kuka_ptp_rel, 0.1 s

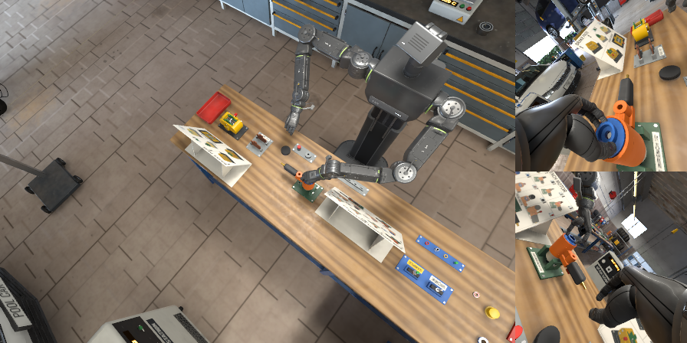R joints 88 100 -120 130 12 -18 56, 413 -346 213, 34 0 -94, 87 38 32, 6, tips 12 26 105, 13 53 105, 5 36 62, -9 34 56, -18 33 50. L joints 64 6 -78 70 56 -53 15, 562 -118 174, -3 -2 -100, -64 76 0, 30, tips 13 -17 105, 20 -60 106, 5 -60 105, -9 -36 47, -18 -35 43. Torso joints 918. Base. Camera 996 97 1548, -20 -31 -93, -64 76 -12

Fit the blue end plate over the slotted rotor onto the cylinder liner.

L: PTP_REL {A1 -0.07, A2 0.03, A3 0.01, A4 -0.08, A5 0.01, A6 0.09, A7 -0.11}
L: GRIP(14.8)
